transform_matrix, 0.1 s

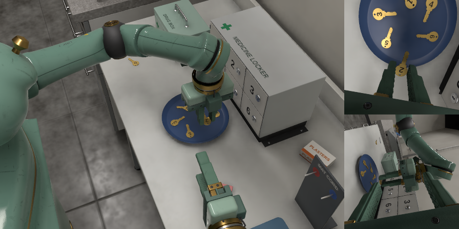R 460 -79 166, 11 99 -1, 0 1 100, 69. L 552 97 79, 0 1 -100, 100 -2 0, 20. Camera 299 -413 800, 19 60 -78, 93 -37 -5
right matrix: -0.994 -0.002 0.110 0.460 0.110 0.012 0.994 -0.079 -0.004 1.000 -0.012 0.166; gripper: 0.069
left matrix: 0.018 1.000 0.000 0.552 1.000 -0.018 0.007 0.097 0.007 0.000 -1.000 0.079; gripper: 0.020

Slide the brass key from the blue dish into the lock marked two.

right matrix: -0.994 -0.002 0.112 0.461 0.112 0.012 0.994 -0.078 -0.004 1.000 -0.012 0.166; gripper: 0.058
left matrix: 0.439 0.898 0.002 0.548 0.898 -0.439 0.006 0.090 0.006 -0.001 -1.000 0.096; gripper: 0.000
